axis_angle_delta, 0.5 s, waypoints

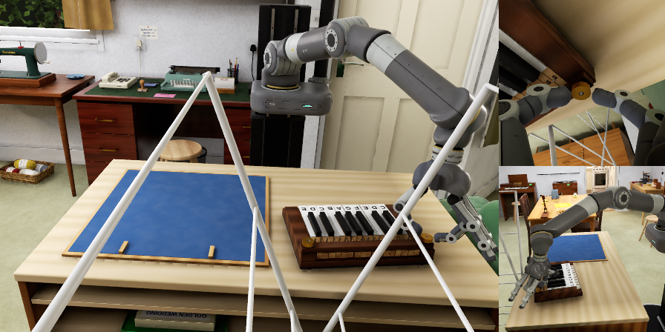R 787 315 66, 20 -8 -98, 57 82 5, 25, tips 0 -26 158, 30 123 159, 0 23 160, -30 124 157. Base. Camera 1553 -66 570, -91 -3 -42, -4 100 3

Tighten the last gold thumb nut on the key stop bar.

position: -0.1 0.0 0.1; rotation: 0.01 0.00 1.00 51.7; gripper: 2.5; thumb: 0.0 0.0 0.0; index: 0.0 0.1 -0.2; middle: 0.0 0.0 0.0; ring: 0.0 0.0 0.0
base: 0.0 0.0 0.0
